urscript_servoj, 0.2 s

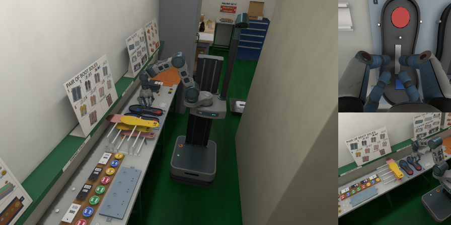R joints 39 44 20 108 -1 57 -37, 231 -453 916, 0 9 -100, 70 -71 -6, 30, tips 0 -25 158, 25 0 157, 0 24 158, -24 0 157. Torso joints 578. Base. Camera 1645 -35 1855, -82 -13 -56, -20 98 5
servoj([0.6875, 0.7676, 0.3521, 1.8763, -0.0111, 1.0003, -0.6534])
rq_move(207)
set_thumb([0.000, -0.025, 0.158])
set_index([0.025, 0.000, 0.157])
set_middle([0.000, 0.024, 0.158])
set_ring([-0.024, 0.000, 0.157])
set_torso([0.578])
set_base([0.000, 0.000, 0.0000])

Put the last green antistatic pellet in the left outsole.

servoj([0.7502, 0.7958, 0.3329, 1.8825, -0.0027, 0.9872, -0.7512])
set_middle([0.000, 0.025, 0.158])
set_ring([-0.025, 0.000, 0.157])
